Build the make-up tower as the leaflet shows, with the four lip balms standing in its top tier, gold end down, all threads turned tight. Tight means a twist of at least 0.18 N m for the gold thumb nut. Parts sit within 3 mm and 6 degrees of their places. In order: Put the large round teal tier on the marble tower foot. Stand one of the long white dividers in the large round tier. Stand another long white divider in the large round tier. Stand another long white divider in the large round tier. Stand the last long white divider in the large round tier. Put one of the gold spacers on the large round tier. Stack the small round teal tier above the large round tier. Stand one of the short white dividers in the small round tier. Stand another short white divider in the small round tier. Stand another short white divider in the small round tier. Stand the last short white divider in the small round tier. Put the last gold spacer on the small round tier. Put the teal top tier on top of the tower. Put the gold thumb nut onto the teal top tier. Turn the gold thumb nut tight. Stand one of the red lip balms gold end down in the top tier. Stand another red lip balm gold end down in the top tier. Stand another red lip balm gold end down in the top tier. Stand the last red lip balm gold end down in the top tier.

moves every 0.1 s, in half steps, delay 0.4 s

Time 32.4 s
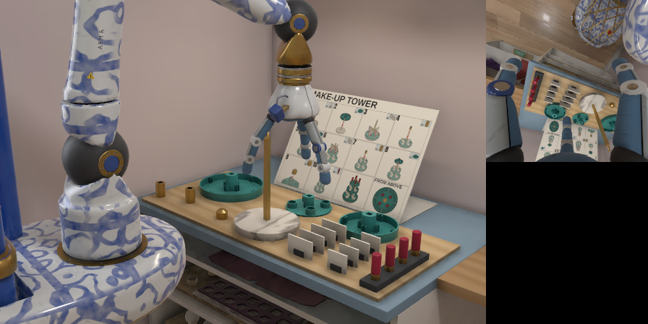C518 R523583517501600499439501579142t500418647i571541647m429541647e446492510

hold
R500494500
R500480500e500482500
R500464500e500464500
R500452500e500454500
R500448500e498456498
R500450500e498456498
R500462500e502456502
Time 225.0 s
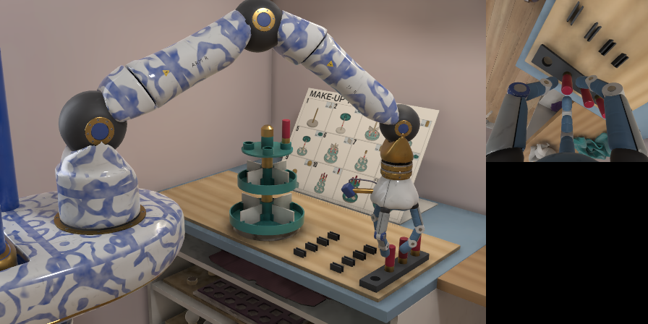C518 R575633537501600499561500580034t500475646i521512646m478512646e507524537

Rt500508500i493496500m507496500
Rt500502499i497498499m503498499
Rt500510496i486492494m513492494
Rt500503500i498499500m502499500
Rt500502501i499499501m501499501
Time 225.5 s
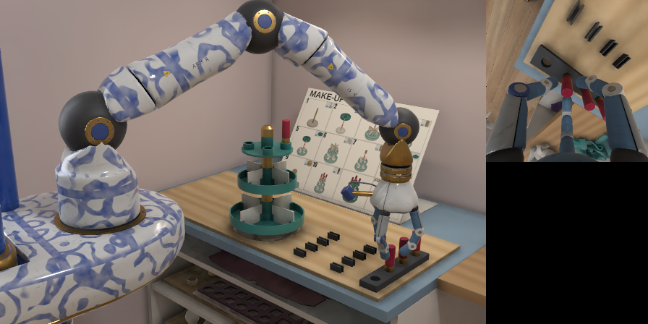C518 R575634537501600499561500580032t500476646i521512646m479512646e507525537

Rt500501499i497499499m503499499
Rt500511493i484491490m516491490
Rt500522487i472484479m528484480
Rt500523487i472484479m528484479
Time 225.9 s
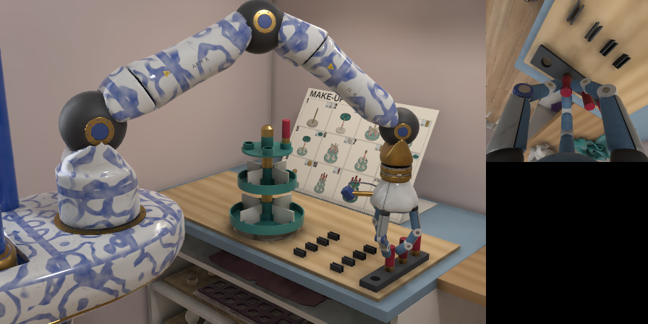C518 R575634537501600499561500580017t500483645i514508645m486508645e507525537

R500498500t500522488m527485480
R500484500
R498466502
R486446510500498500500m526484480
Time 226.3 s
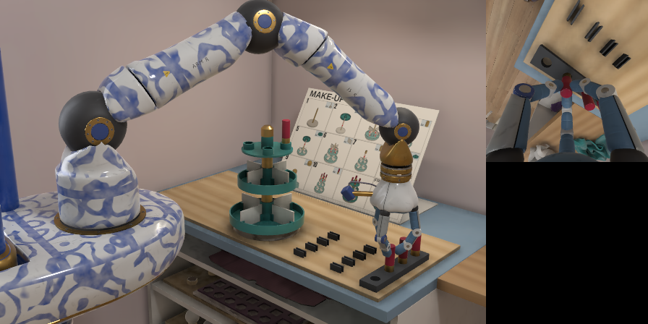C518 R575634537501600499561500580013t500485644i512507644m488507644e507525537

R474432522500496502500
R458422538500492502500
R444420549500490500500
R435422555500490500500
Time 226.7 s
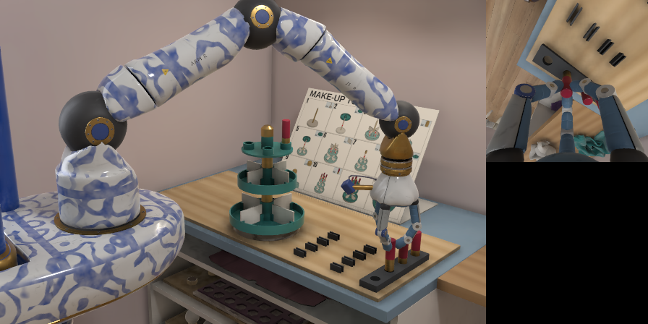C518 R574629537501600499560500580012t500485644i511507644m488507644e506523537

R433424557500490502500
R433424557500488502500e432446513
R433422557500488502500
R433422555500488502500
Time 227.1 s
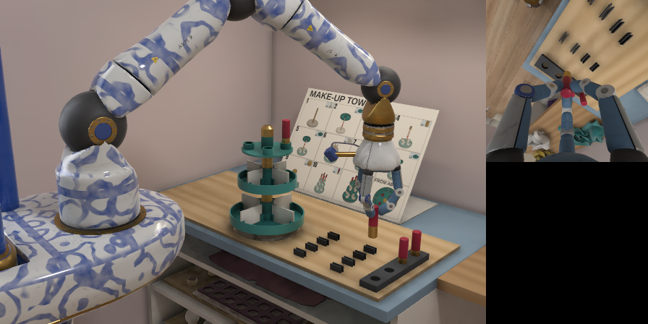C518 R565613545502600499556500583012t500485644i511507644m488507644e496510539

R435422555500486502500
R435422555500486502500
R433424557500486502500
R431430559500486502500
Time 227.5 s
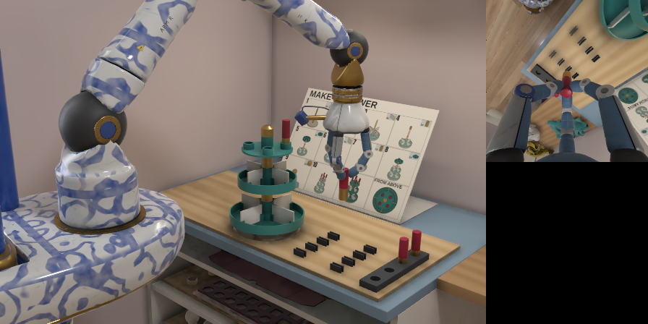C518 R551597557501600500549500587012t500485644i511507644m488507644e482498541

R427440561500484502500i474483480
R421454567500484502500
R419470567500484500500
R429492561500486500500
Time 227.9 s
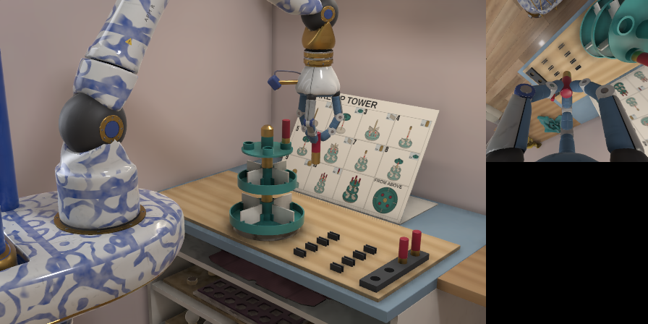C518 R538582569501600500540500592012t500485644i511507644m488507644e469490539

R444512549500488502500
R466526530500492502500
R484528514
R494518504
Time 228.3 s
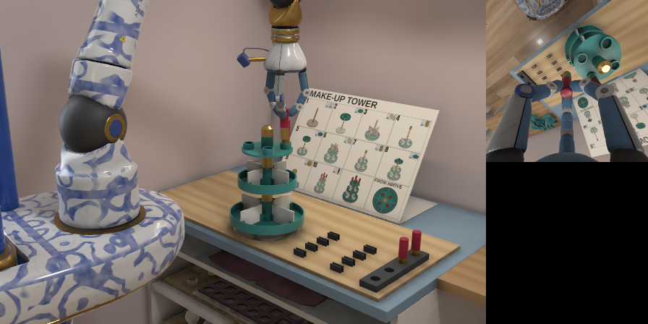C518 R522573583502600500529500596012t500485644i511507644m488507644e459485537

hold
hold
hold
hold
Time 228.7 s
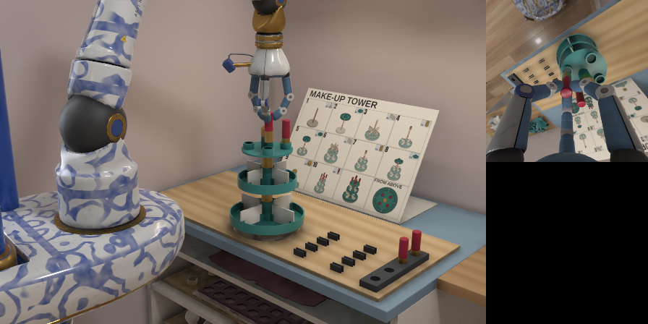C518 R515578588501600500525500597012t500485644i511507644m488507644e457485539

R500504502
R500510502498500502500
R500512502
R500510500
R500510498
R500510498
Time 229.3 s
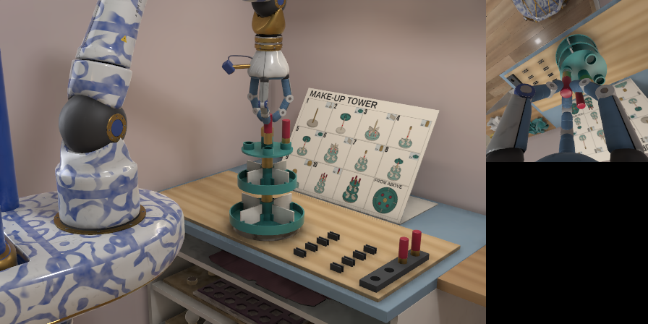C518 R515579589501600500525500597012t500485644i511507644m488507644e457486539

R500512500
R500512500
R500512500
R500510500
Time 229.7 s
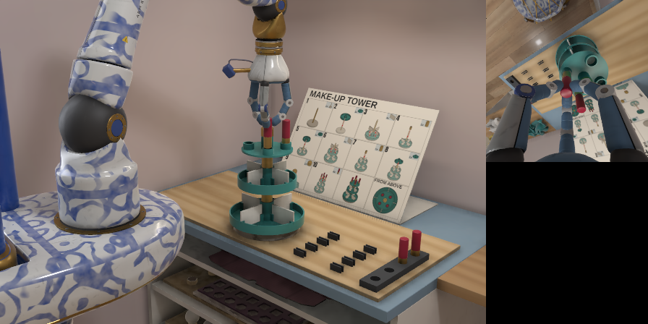C518 R515581589500600499525501597012t500485644i511507644m488507644e458486540

hold
Rm526483481
hold
R500500500
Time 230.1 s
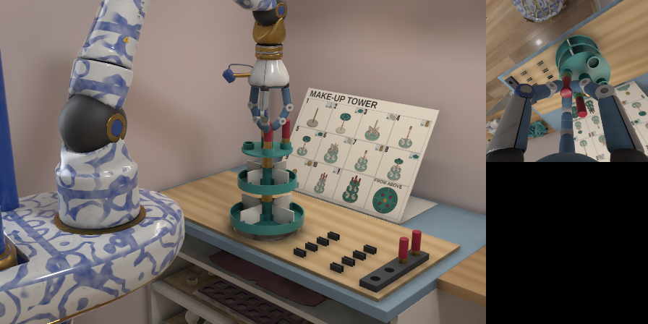C518 R515584589500600499525501597012t500485644i511507644m488507644e459487541

Rt500517491i480487485m520487486
Rt500506497i493495496m507495496
Rt500499500i500501500m500501500
Ri501501500m499501500
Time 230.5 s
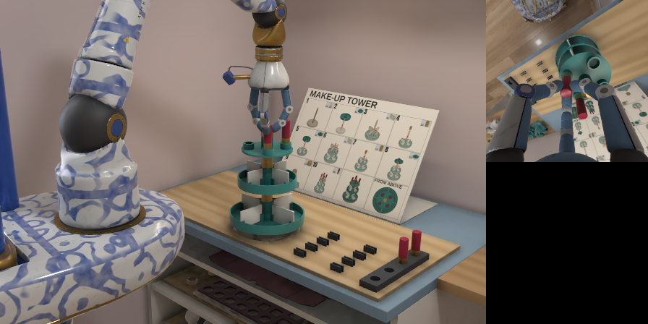C518 R515584589500600499525501597012t500485644i511507644m488507644e459487541

Rt500499500i501501500m499501500
hold
R500498500t500499499i501500499m499500499
R500484498t500496499i503501499m497501499
R504466498
R510446494500502500500t500498501i503502501m497502501
R518436488t500498502i504503502m496502502
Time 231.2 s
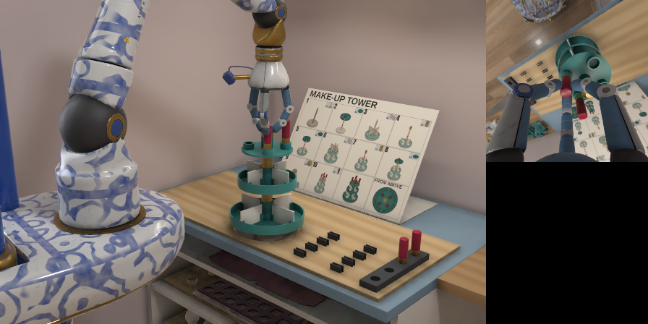C518 R515584589500600499525501597017t500482645i514508645m486508645e459487541

R530444480500504500500t500498502i504503502m496503502
R544460472500504500500t500497501i504502501
R560486465500506500500i503501501e518508506
R570508457500508500500i502501501
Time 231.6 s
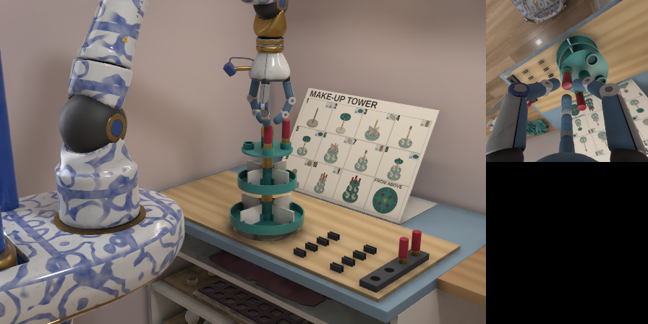C518 R516578588500600499526501597023t500479644i516509644m483509644e458486539

R578530453500510500500
R584546447500510498500
R584558449500510498500
R580564449500510498500m499501501
